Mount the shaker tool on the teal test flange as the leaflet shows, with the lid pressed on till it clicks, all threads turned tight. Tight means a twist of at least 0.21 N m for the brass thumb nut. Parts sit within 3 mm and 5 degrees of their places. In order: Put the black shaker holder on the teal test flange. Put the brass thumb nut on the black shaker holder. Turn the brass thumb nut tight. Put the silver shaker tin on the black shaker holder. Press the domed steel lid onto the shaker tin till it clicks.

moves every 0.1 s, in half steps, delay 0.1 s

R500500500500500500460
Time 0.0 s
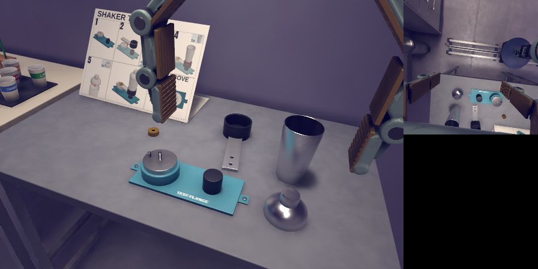C534 R515538307500600500407500537176e412397315

R502506514500500500460
R506518538500498500460
R511532565500496500460
R514544587500496500460
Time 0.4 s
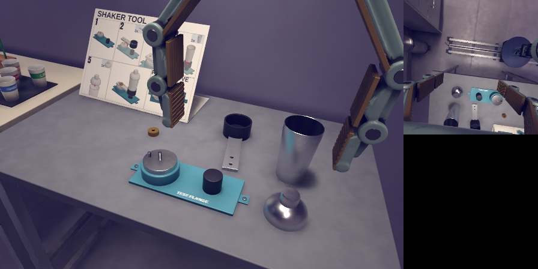C534 R516541312500600500407500536155e413398317

R515550597500496500460
R515550601500496500460
R515550601502496498460
R517550601502496498460
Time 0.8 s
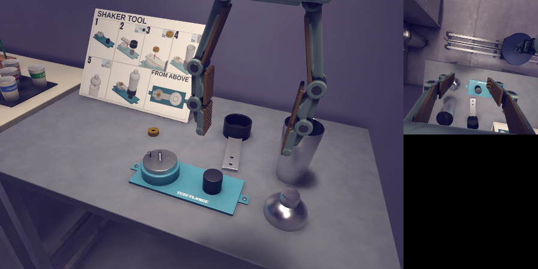C534 R519552333499600499406500534097e420402326

R517550599502494498472
R517552599504494498500
R515550599504496498500
R517550599504496498500
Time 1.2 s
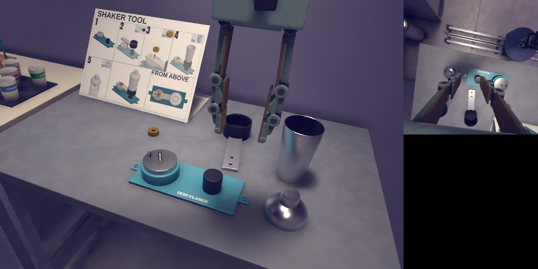C534 R523563354499600499405500530062e428409338

R517552601504494500500
R517554599
R517554599504496498500
R515554599504494498500
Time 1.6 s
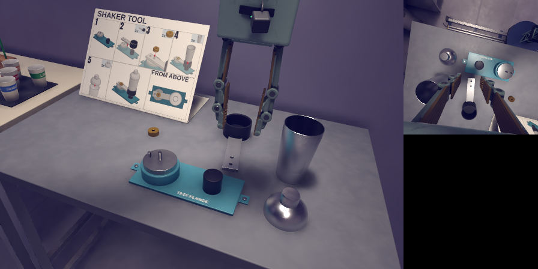C534 R526574376499600499404499527062e435417350

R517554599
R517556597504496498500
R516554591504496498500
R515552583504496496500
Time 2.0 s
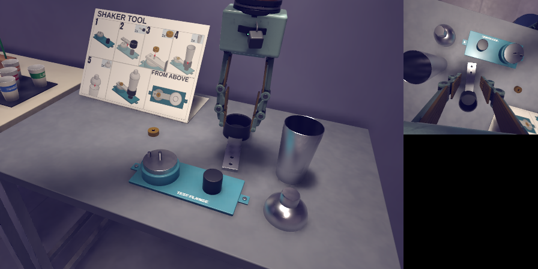C534 R529586397498600499403499524062e442428364

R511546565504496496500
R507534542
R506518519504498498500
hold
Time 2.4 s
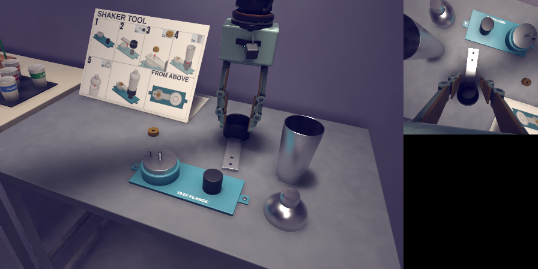C534 R531595409499600499402500522062e446437373

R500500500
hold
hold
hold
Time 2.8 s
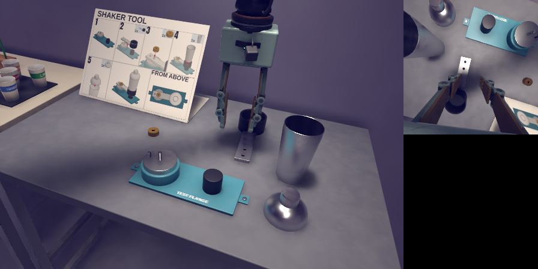C534 R531595410500600500402500521062e446437373

hold
hold
R522500516500504500500
R546500533500508500500
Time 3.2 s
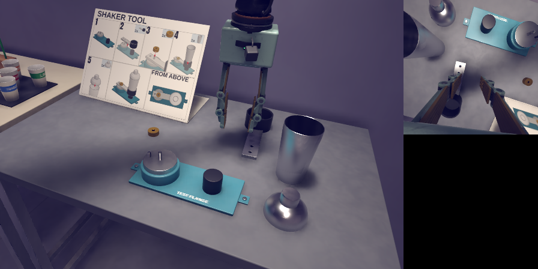C534 R532595410500600500402500522062e446437373

R563502545500510500500
R568502547500510500500
R557500540500508498500
R539504530500506498500
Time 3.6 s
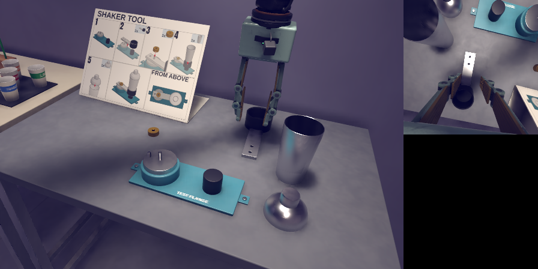C534 R545595419499600500404499529062e453447378

R518500514
hold
R500500500
R500500500502500498500
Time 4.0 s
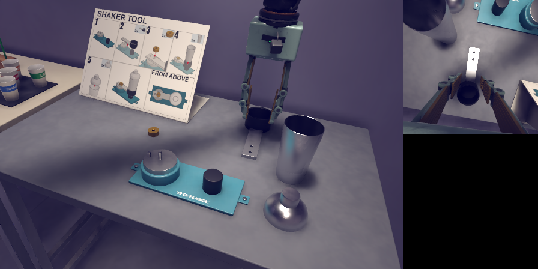C534 R548595422499600499405500531062e455453380

R500506500
R500522500
R500542502
R500556502
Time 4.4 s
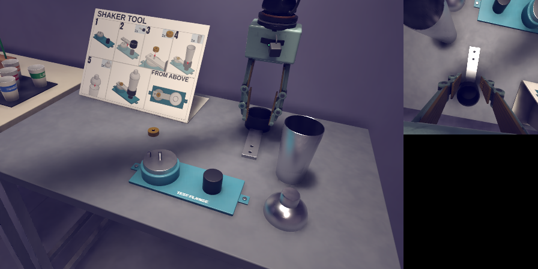C534 R548598422500600500405500531062e455453380

R500556500
R500546500
R500532500
R500514500
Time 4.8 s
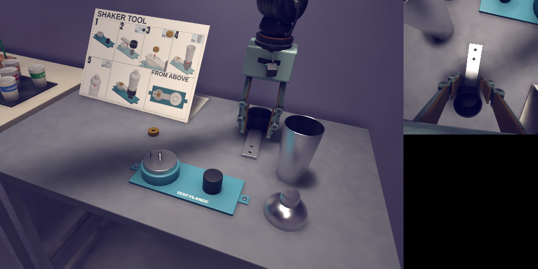C534 R548609422499600500405500531062e459459381

hold
R500500500
R500498500500502500460
R500500500500502500460
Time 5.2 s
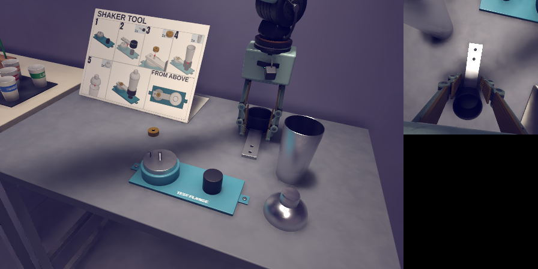C534 R548610422500600500405500531062e459460382

R500500500500500500460
R500500500500500500460
R500500500500500500460
R500500500500500500490
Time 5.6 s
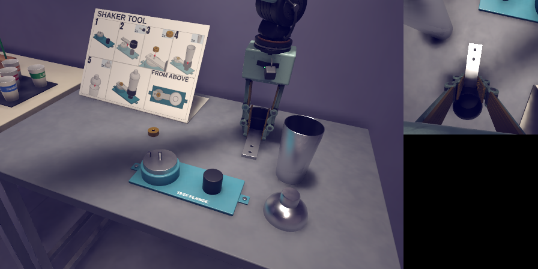C534 R548610422500600500405500531039e459460382

R500500500500500500490
R500500500500500500490
hold
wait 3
R500480500500502500500
